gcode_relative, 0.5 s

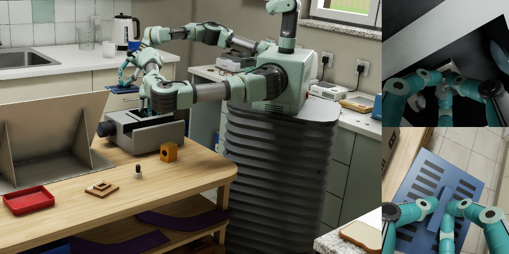R 660 124 172, 35 45 -82, 79 -62 0, 7, tips 0 -18 145, 6 5 144, -6 6 143. L 487 222 79, -1 -1 -100, 51 86 -2, 10, tips 0 9 147, 11 -7 146, -15 -9 146. Base. Camera -273 1824 703, 32 -88 -35, -93 -36 6

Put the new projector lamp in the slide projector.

T1 G91 G1 X0.0 Y0.0 Z0.0 A0.0 B0.0 C0.0 S20.3
T2 G91 G1 X0.4 Y0.4 Z7.6 A0.0 B0.0 C0.0 S26.4
T2 M100 (thumb) 0.0 15.7 1.4
T2 M100 (index) 14.4 -7.5 2.8
T2 M100 (middle) -14.5 -7.6 2.8
